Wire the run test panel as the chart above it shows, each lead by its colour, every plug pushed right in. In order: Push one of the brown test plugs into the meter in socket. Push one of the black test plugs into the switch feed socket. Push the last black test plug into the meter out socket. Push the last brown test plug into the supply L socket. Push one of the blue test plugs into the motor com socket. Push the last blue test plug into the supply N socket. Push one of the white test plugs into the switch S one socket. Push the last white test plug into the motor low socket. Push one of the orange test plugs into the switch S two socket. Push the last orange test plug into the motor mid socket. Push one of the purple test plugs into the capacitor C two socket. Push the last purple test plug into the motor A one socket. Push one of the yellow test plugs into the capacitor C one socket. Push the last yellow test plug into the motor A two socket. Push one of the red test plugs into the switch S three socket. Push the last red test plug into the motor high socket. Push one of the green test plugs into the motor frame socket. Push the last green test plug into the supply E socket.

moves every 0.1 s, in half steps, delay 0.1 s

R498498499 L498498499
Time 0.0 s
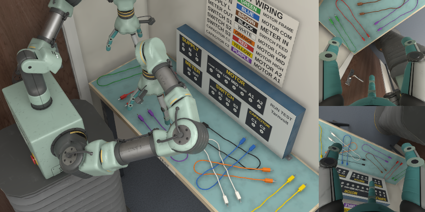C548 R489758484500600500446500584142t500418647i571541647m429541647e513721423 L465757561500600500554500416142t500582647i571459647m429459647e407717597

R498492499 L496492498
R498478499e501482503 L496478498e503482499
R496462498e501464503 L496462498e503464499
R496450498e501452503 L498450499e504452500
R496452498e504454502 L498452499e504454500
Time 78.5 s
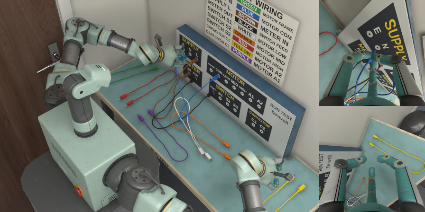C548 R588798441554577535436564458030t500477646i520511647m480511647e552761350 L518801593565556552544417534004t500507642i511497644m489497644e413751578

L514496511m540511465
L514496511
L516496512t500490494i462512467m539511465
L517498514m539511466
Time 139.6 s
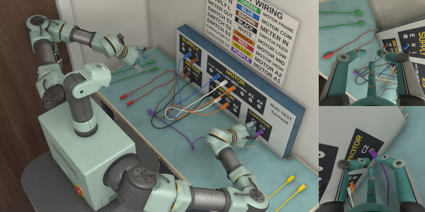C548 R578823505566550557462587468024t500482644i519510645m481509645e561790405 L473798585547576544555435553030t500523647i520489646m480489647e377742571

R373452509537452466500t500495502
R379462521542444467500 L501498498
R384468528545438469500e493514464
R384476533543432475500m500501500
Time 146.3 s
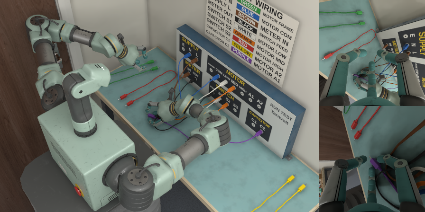C548 R482843548433564538556577468029t500478646i520511646m480511646e539772466 L473798585547576544555435553030t500523647i520489646m480489647e378742571

R507504495t500504500i498500501m503499500
R504504495t500507500i494498500m506497500
R504504495t500508497i490496496m510496496
R501504496t500518491i475488486m524488487
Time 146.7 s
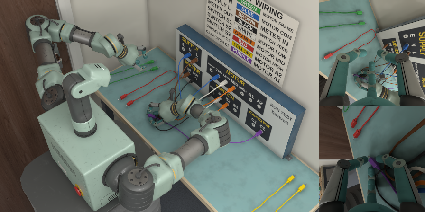C548 R483844548433564538556577469018t500484646i516507646m485507646e539772465 L474798585547576544555435553030t500523647i520489646m480489647e378742571

Rt500527483i466483473m533482474
Rt500524484i467484473m532483473
Rt500518488
hold
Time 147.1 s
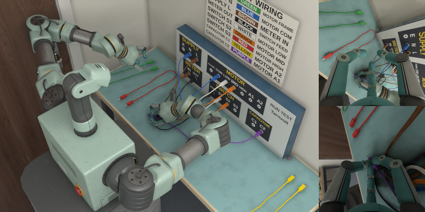C548 R483844548433564538556577469003t500495640i511502643m489503643e539773465 L474799585547576544555435553030t500523647i520489646m480489647e378742571

hold
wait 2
R476494481
R453488463
R426478429502502504500
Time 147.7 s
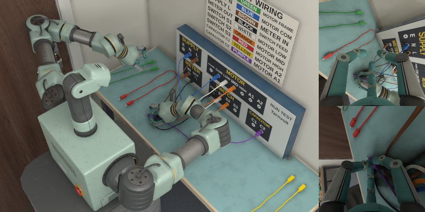C548 R481844546433564538556577469003t500495640i512502643m489503643e540772465 L474799585547576544555435553030t500523647i520489646m480489647e377742571

R414470399504506508500
R431458374514522521500
R463448363522538533500
R506440370532552540500
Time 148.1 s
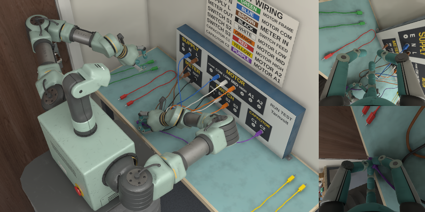C548 R470839530433557547547582468003t500495640i511502643m489503643e548767457 L473799585547576544555435553030t500523647i520489646m480489647e377742571

R539438383536558544500
R564438403542562541500
R577440418543564536500
R588442434542568528500
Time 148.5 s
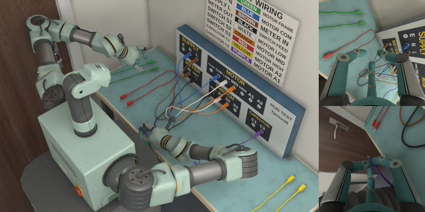C548 R478829514443530576518595476003t500495640i511502643m489503643e560781428 L474798585547576544555435553030t500523647i520489646m480489647e377742571

R596444443541570522500e484618317
R604444452536574513500e472598348
R611444460529578508500e468580380
R616442467518582504500e471556421
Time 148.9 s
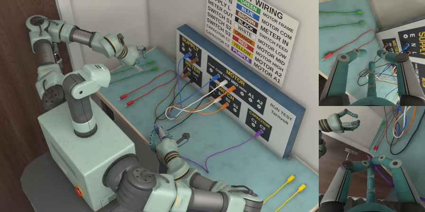C548 R494820507475509596502600491002t500495640i511502643m489503643e558797403 L473799585547576544555435553030t500523647i520489646m480489647e377743571

R620442475506584502500
R620444483492584501500
R620448490478582503500
R619450498467578507500
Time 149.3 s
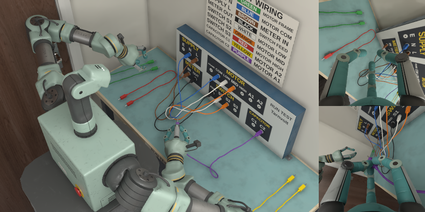C548 R514811504519509598497600491002t500495640i511502643m489502643e554803399 L474798585547576544555435553030t500523647i520489646m480489647e377742571

R617452503460574512500
R617456511457570519500
R619456518456566524500e479512613
R627458527455564531500e479500623
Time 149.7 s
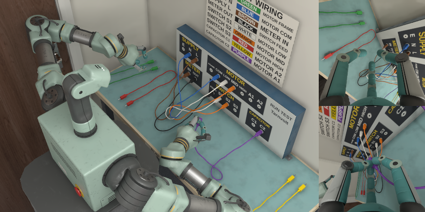C548 R534805505552532579481595474002t500495640i511502643m489502643e551806411 L474799585547576544555435553030t500523647i520489646m480489647e377742571

R635458536458560533500
R642466549466548530500
R645474559477534523500
R631486560
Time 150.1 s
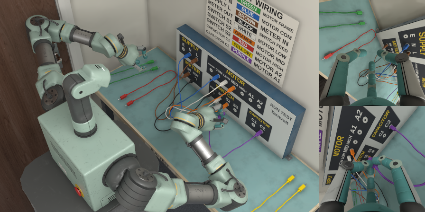C548 R556801512564554554459584465002t500495640i511502643m489502643e551801427 L473799585547576544555435553030t500523647i520489646m480489647e377743571

R605492555
R570496537
R538496523502500501500
hold
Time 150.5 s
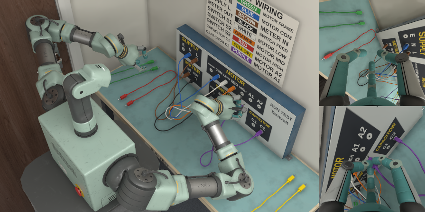C548 R570800519564558550455582464002t500495640i511502643m489502643e554794429 L474798585547576544555435553030t500523647i520489646m480489647e377743571

hold
hold
hold
R509500507502502497500
R519500515505504494500
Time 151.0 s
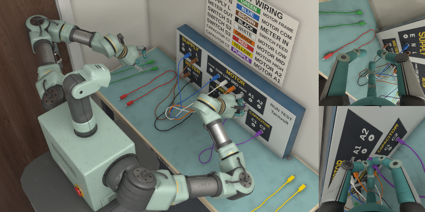C548 R571800519564558551455582465002t500495640i511502643m489502643e554794429 L473798585547576544555435553030t500523647i520489646m480489647e377743571

R522500520505504494500
R520498516
R516498512
R514496508
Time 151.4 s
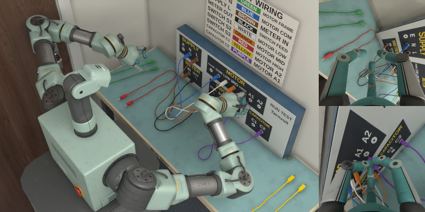C548 R574800523567555551456584467002t500495640i511502643m489502643e554794430 L474799585547576544555435553030t500523647i520489646m480489647e377743571

R514496508
R517496508
R517498511
R521498512
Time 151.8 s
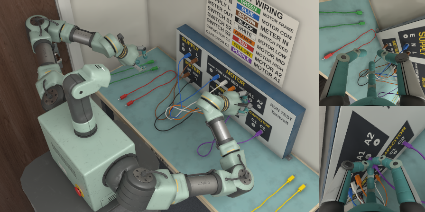C548 R576800524567555551456584467002t500496640i511502643m489503643e554792431 L473798585547576544555435553030t500523647i520489646m480489647e377743571

R520498513
R523498513t500515490i468485473m532485473
hold
hold
